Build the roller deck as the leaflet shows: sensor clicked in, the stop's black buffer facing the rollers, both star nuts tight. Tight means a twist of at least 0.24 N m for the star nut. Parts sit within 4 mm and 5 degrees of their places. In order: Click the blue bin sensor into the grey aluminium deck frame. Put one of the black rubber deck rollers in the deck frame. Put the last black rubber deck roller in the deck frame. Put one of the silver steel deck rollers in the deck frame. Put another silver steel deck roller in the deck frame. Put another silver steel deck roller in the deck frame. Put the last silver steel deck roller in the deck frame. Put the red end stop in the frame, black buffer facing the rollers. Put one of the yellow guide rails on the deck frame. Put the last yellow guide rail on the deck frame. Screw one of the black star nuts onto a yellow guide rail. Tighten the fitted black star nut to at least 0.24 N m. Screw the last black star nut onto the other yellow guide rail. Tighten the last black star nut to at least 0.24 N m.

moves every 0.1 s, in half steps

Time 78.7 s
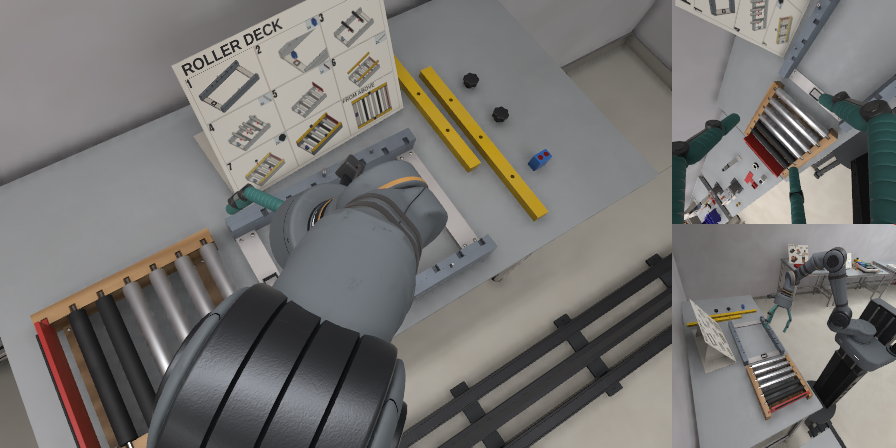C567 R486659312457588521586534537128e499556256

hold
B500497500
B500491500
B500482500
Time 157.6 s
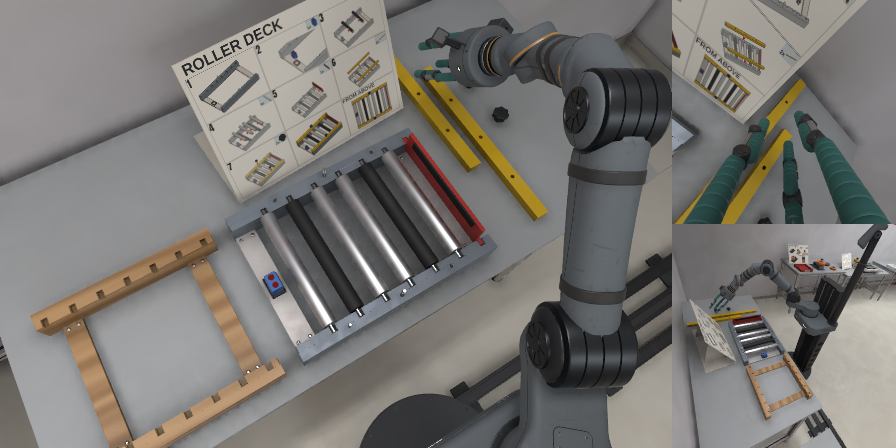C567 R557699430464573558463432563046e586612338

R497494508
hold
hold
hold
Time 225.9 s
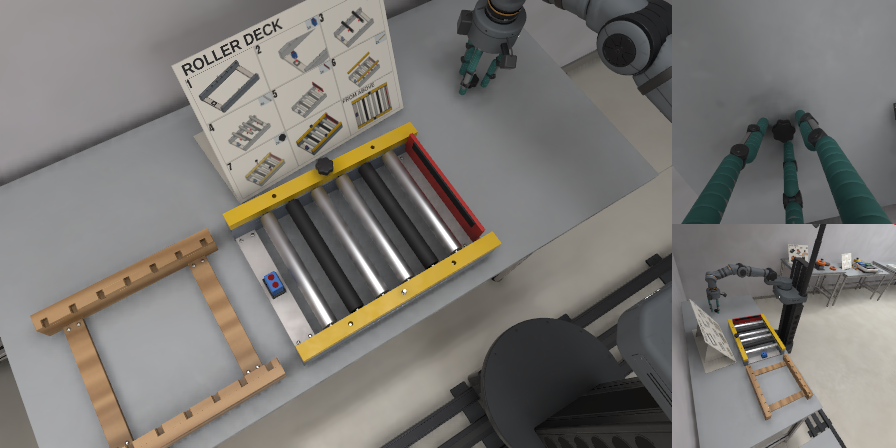C567 R588725440500600500441500419050e624642394

hold
hold
R500500500500500500482
hold
hold
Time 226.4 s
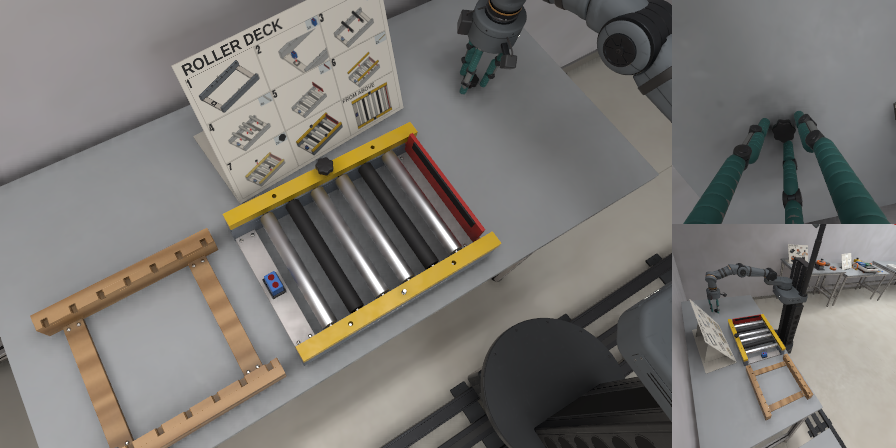C567 R588725440500600500441500419042e624642394

hold
hold
hold
R500484498500498500490
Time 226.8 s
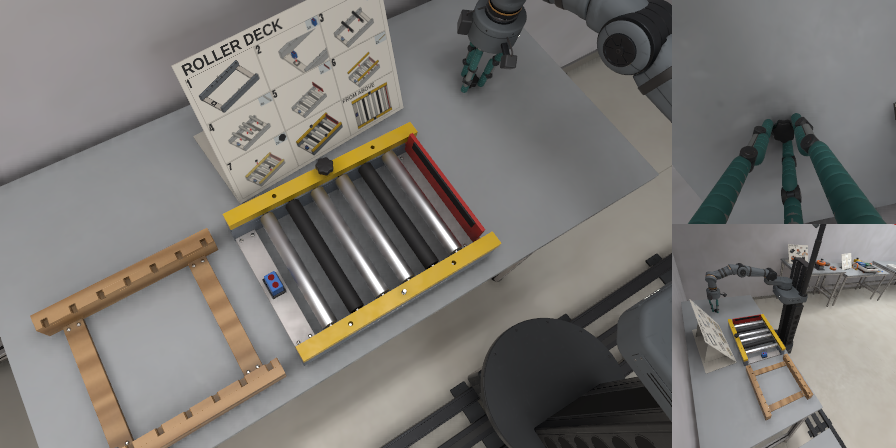C567 R588725440500600500441500419035e624642394

R500458498500498500490
R497430490500496500490
R493412477498492500500
R483414456498484500500
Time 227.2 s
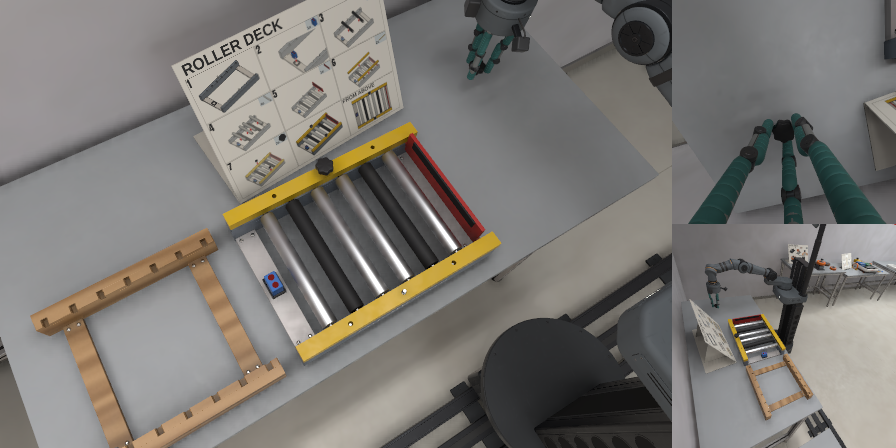C567 R587709437499600500445499416034e624633392

R476430435500474498500
R472452419500468498500
R469474410498466498500
R468490408498464500500
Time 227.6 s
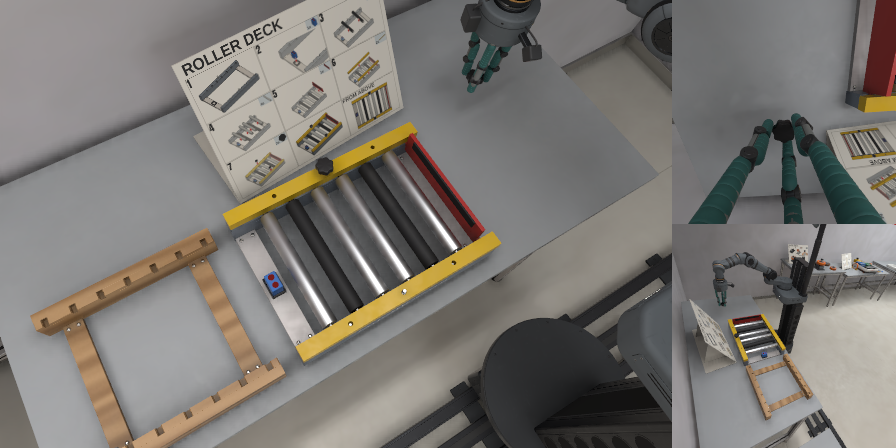C567 R580700419499600500467500405034e624619381

R469496410498464500500
R469498410498464500500e496482456
R467500410498464498500
R469500410498464498500
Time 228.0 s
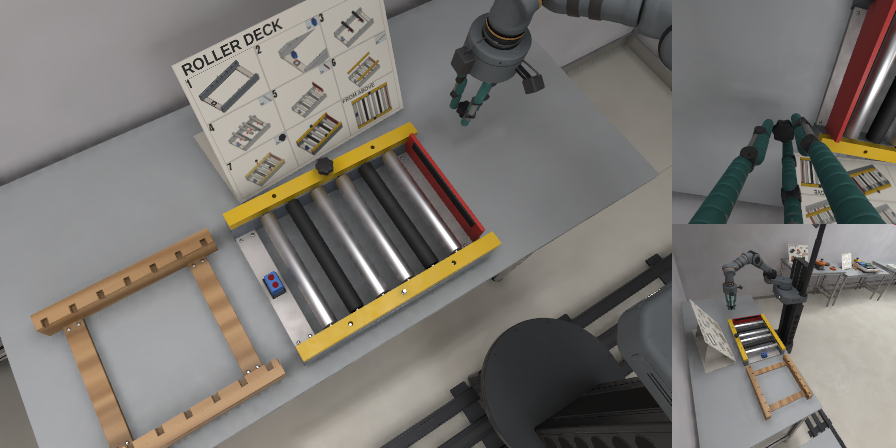C567 R573700399500600500495500400034e623614370

R467500410498464500500
R467500410500464500500
R469500410500464500500
R469500410498464500500
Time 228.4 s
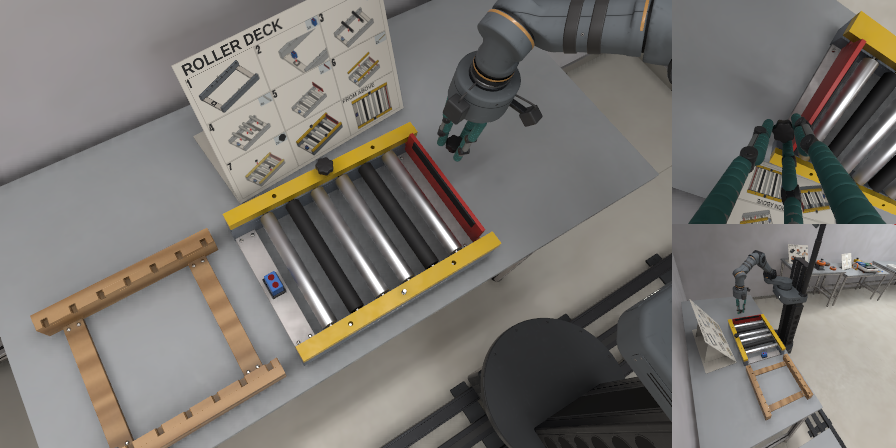C567 R566700378500600500523500403034e620610360

R467500410498464500500
R467500410500464500500
R467500410500464500500
R469498412498464500500
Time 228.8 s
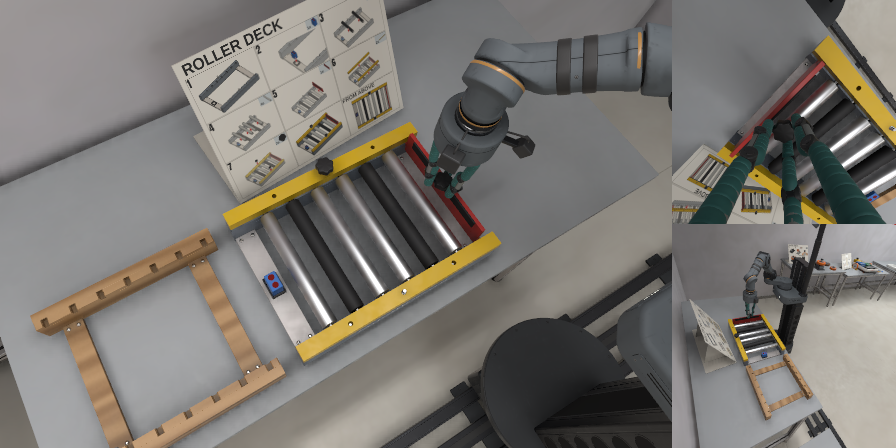C567 R559700358500600500549500413034e616609350

R467498410498464500500
R467500410500464500500
R466500408500464500500
R467500410500464500500
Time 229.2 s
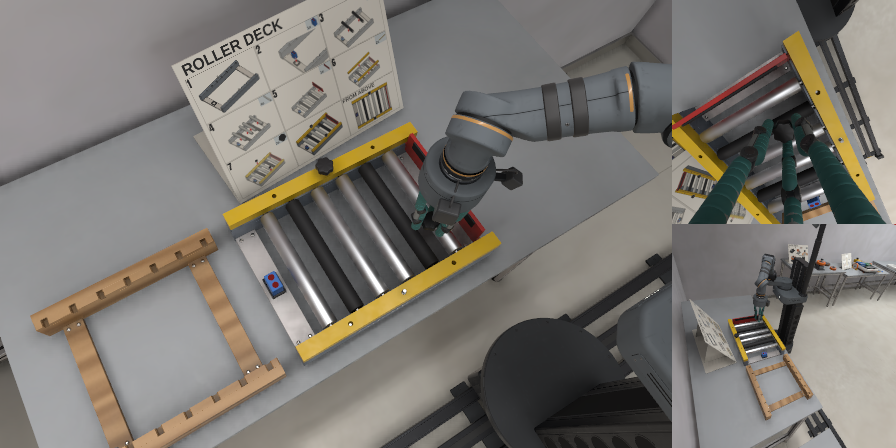C567 R552700338500600499571500430034e610609339

R469500412500464500500
R469502414498466500500
R469504416498468500500
R473506427500472500500e474518459
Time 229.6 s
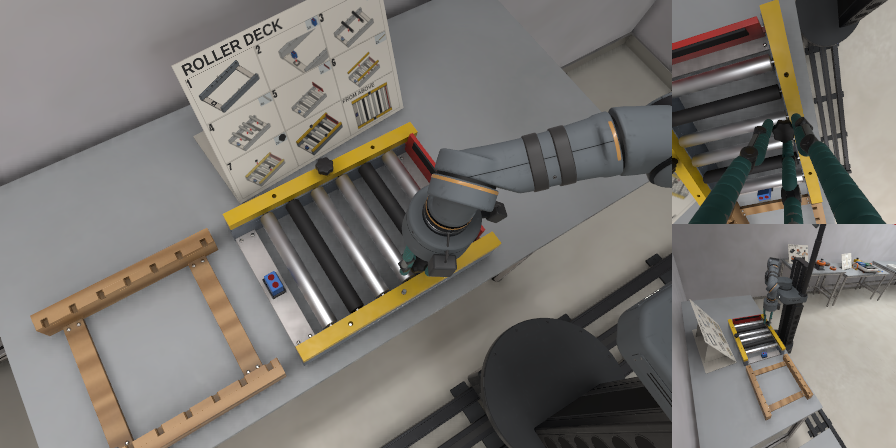C567 R546700319500600499587499451034e603611329

R480506444500478502500
R489508463500484502500
R491508479498490500500
R495508491498496500500
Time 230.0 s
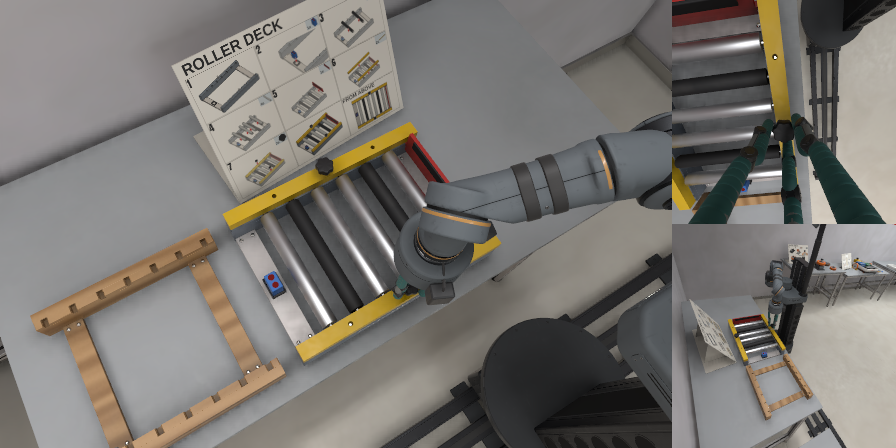C567 R543702312500600499592499460034e599614323

hold
R502502500
hold
hold
hold
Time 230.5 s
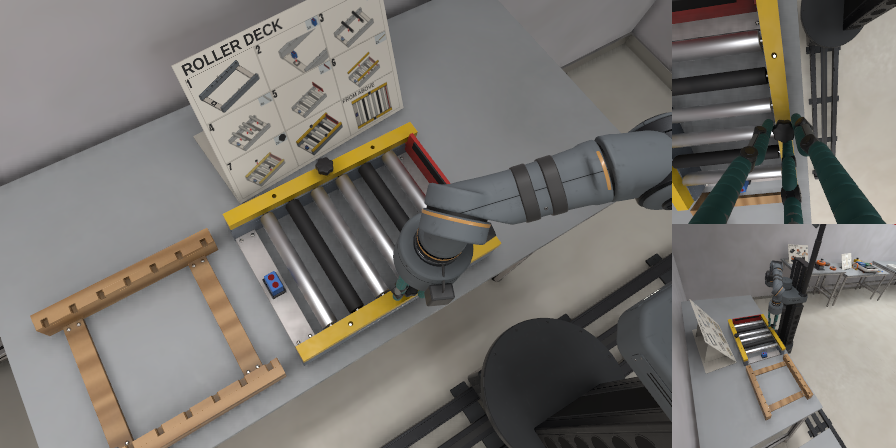C567 R543703312500600499592500460034e599614323

R498502500502500500500
R496508501
R496514501
R498516500
